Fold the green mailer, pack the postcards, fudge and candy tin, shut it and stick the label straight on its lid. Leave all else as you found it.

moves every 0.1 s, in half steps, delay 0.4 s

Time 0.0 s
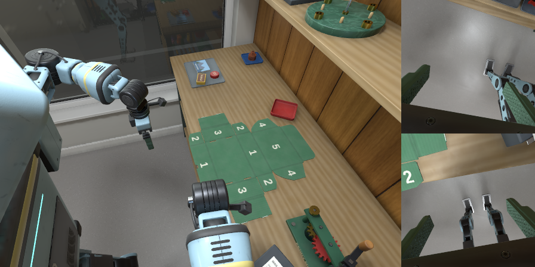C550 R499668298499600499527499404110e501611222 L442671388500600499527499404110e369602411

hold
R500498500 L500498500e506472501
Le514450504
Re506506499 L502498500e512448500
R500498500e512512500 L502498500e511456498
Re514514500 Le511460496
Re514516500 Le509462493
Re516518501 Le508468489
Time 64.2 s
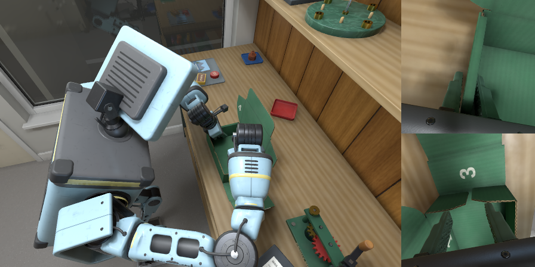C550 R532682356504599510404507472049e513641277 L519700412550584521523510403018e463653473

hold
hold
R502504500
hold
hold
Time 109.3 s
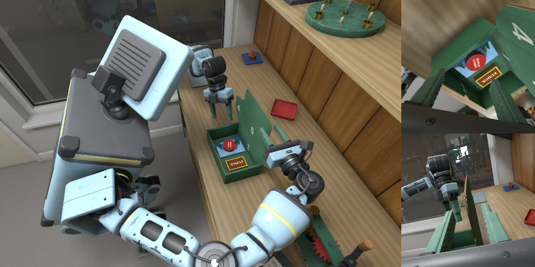C550 R549641368474500596596502526040e501643270 L515671411517591462581465452068e459642491

L520486540466444499500
L528488539466442499500
L537490536466444499500e467506517
L541488535466444499500
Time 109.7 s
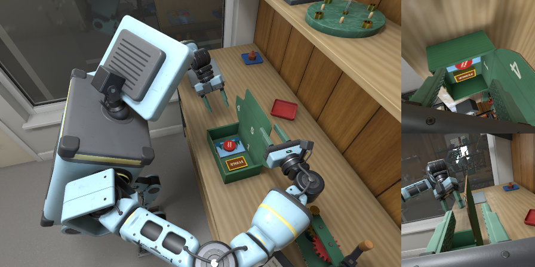C550 R549641368474500596596502526040e501643270 L512668421537579451591458500068e444647504

L541490535466442499500
L539490537464442498500
L538490539464442498500
L538490539464442498500
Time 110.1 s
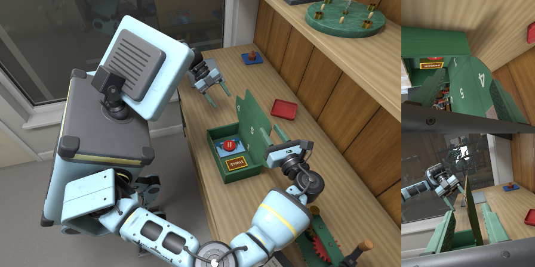C550 R549641368474500596596502526040e501643270 L518665430559565452580463547068e434650510

L538490539464442498500
L536492538468446497500
L523496524480466499500e515506492
Le504496499
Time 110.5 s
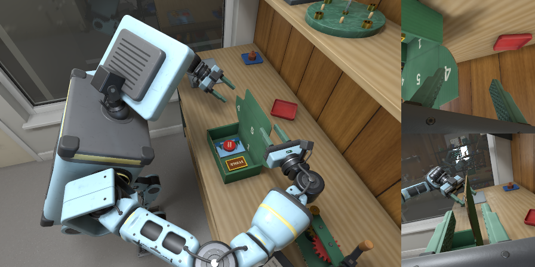C550 R549641368474500596596502526040e501643270 L527663438577554466551480584068e432653511

hold
hold
R500502500500500500460 L500500500500500500500
hold
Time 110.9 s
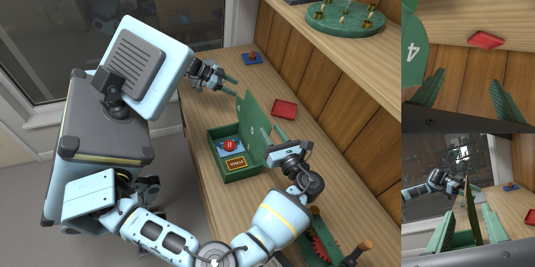C550 R549641368474500596596502526040e501643270 L534661445587547485518500598068e436656509

R502500500
hold
R502500502
R500500502500500498500
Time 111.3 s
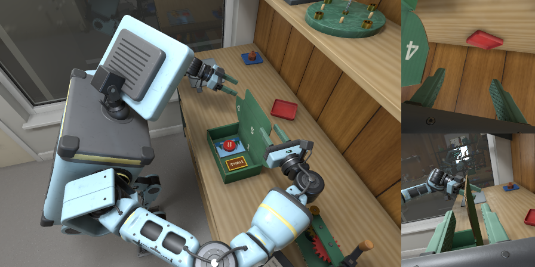C550 R549641368473500596596502527032e501643270 L534661445587547485517500599068e436655509

R492502499505500479500
R483506495511500455500
R479512495519500434500
R479518495521500420500
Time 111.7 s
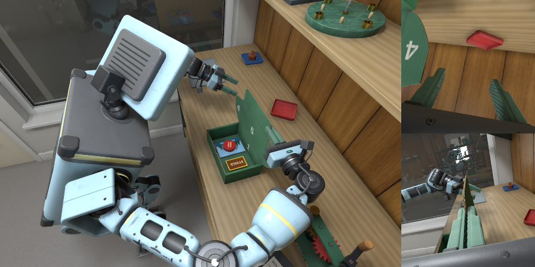C550 R549641368474500596596502526002e501643271 L534661445587547485517500599068e436655509

R479524495524500413500
R481528495524500411500
R486532496524500411500e494528489
R492534497522500410500
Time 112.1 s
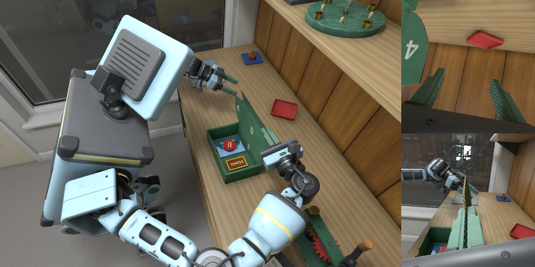C550 R545641367474500596590465525002e500645268 L534661445587547485517500599068e436655509

R494536499522500410500
R496536499522500410500
R502536500522500410500
R508534501522500410500
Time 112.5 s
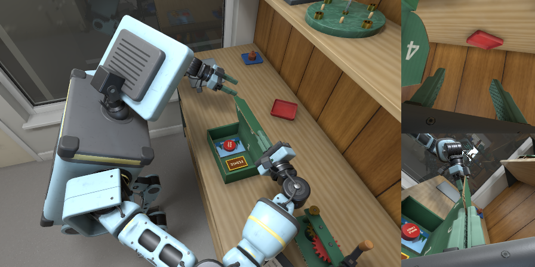C550 R541645366474500597549414513002e498652264 L534661445587547485517500599068e436655509

R512534502522500410500e502530511
R512530502521500416500e502526511
R508520501514500448500
R504508501502500486500
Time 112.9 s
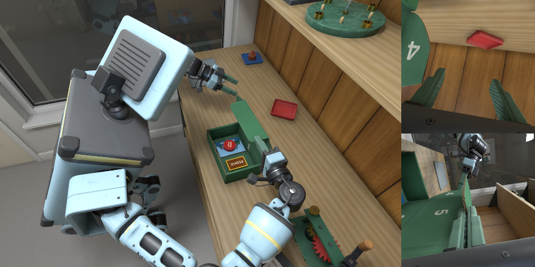C550 R541652366474500596485401496002e497659264 L534661445587547485517500599068e436655509

R498494500489502533500
R494480499481502568500
R492474497476500585500
R494470497476500587500
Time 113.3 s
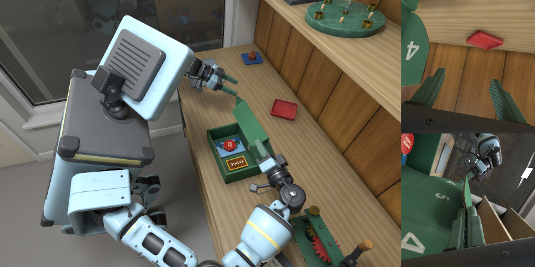C550 R542656367473500596442421484002e497665266 L534661445587547485517500599068e436655509

R492470497476500587500e499458492
R492472499477500579500
R494482499486500550500
hold
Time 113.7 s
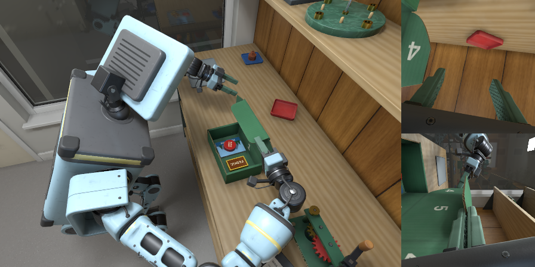C550 R541652366474500596487401497002e497661265 L534661445587547485517500599068e436655509

R500498500
R500498500500500500500
hold
hold
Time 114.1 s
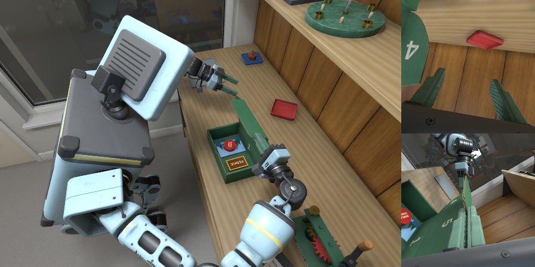C550 R540647366474501597533406510002e496654263 L534661445587547485517500599068e436655509

R500498500500500500540 L498500500500500500488
R503498496500500502540
R508500473499500506540
R514500450497500506531
R516502436494500499500
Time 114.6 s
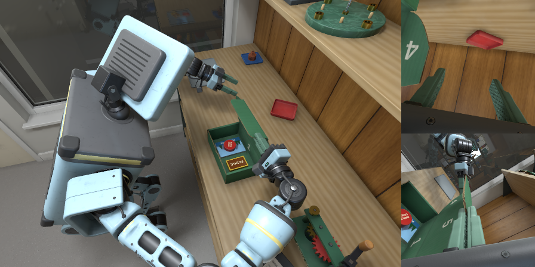C550 R540647366474501597533406510003e496654263 L534661445587547485517500599066e436655509

R514506435492502489500
R510514435484506471500
R506522434475508453500
R505528434467510438500
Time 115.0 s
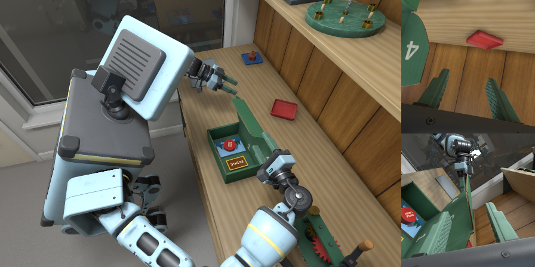C550 R542647359474501597536407511055e495654261 L534661445587547485517500599056e436655509

R506532436463512427500
R513532443462512423500
R521530455460512421500
R531528469460512421500e466484472
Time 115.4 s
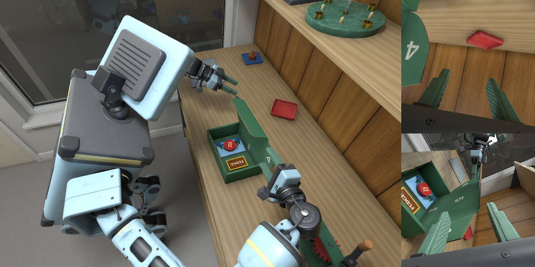C550 R544650344481521596512404524055e490651255 L534661445587547485517500599056e436655509

R539524482460512423500
R547520497462512423500
R553516509463512425500 L500502500
R551512512466512432500
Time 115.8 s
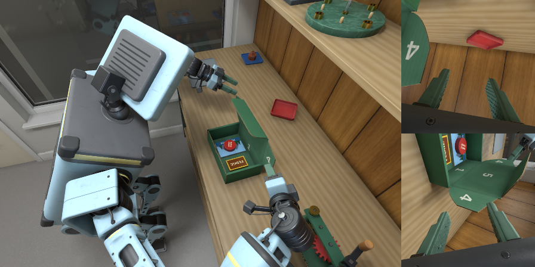C550 R547657333511551586463422551055e480648246 L534661445587547485517500599056e436655509

R545508511471510441500e509496506
R539506510474508449500e511496508
R523502508485504467500e507498505
hold
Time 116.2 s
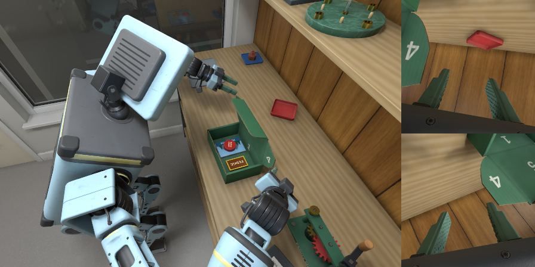C550 R558661333548556567437469571055e477646244 L534661445587547485517500599056e436655509

R500500498498502498500
R500502498
hold
R500500502 L500500498
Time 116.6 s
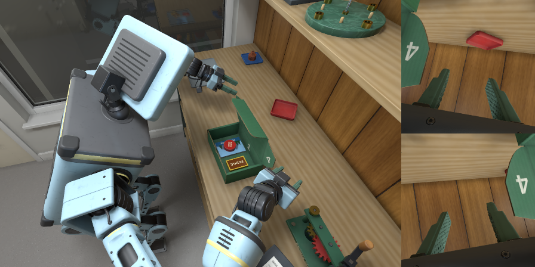C550 R564662335567547558435500576055e478646245 L534661445587547485517500599056e436655509

R496500512 L502500488
R494500523 L504500476500498500500
R493502533500498500500 L505500468
R490500535 L505500466
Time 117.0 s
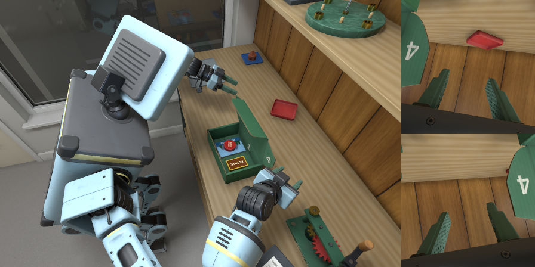C550 R564662335568547557435501576055e478646245 L534661445587547485517500599056e436655509

R488500522 L500502476
R486502510 L494502485
R481504503 L486504486
R473506504 L479504482
